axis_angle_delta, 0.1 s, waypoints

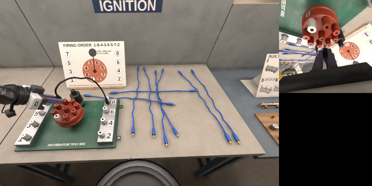R 623 353 197, 48 -43 -77, 64 76 -2, 15. Base. Head -2 47. Camera 250 -2 633, 68 -2 -73, -3 -100 0

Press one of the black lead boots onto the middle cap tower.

position: -0.4 0.0 -0.6; gripper: 0.0
base: 0.0 0.0 0.0
head: -0.7 -0.2
